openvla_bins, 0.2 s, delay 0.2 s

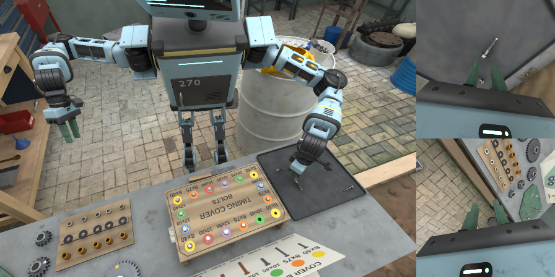R -501 -5 764, 7 90 42, -8 43 -90, 33. L 368 152 877, 2 63 78, -70 56 -43, 26. Base. Camera 838, -2 -64 -77

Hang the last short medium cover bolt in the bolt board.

128 128 128 128 128 128 76 123 121 129 127 111 106 61 128 128 128
